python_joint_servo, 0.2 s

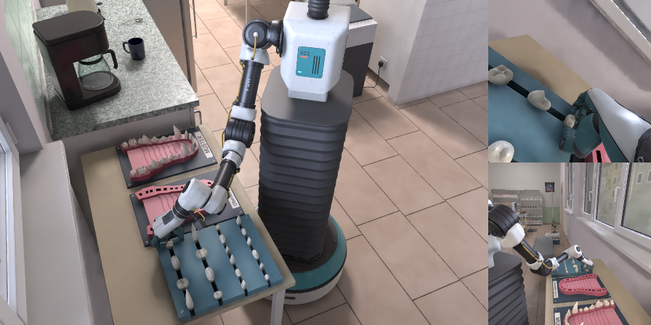R joints 29 4 60 -30 -66 60, 579 -354 -3, 3 -3 -100, 58 -81 4, 13, tips 17 25 106, 18 63 108, 6 44 74, -10 40 66, -22 39 60. Torso joints 400. Base. Camera 1307 69 1145, -70 -17 -69, -23 97 0
arm.servo_j([0.512, 0.072, 1.054, -0.519, -1.153, 1.042])
arm.gripper.move(0.013)
arm.move_thumb(0.017, 0.025, 0.106)
arm.move_index(0.018, 0.063, 0.108)
arm.move_middle(0.006, 0.044, 0.074)
arm.move_ring(-0.010, 0.040, 0.066)
arm.move_little(-0.022, 0.039, 0.060)
torso.move(0.400)
base.move(0.000, 0.000, 0.000)

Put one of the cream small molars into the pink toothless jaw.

arm.gripper.move(0.000)
arm.move_thumb(0.017, 0.030, 0.105)
arm.move_index(0.018, 0.061, 0.107)
arm.move_middle(0.006, 0.044, 0.071)
arm.move_ring(-0.010, 0.040, 0.063)
arm.move_little(-0.021, 0.039, 0.058)
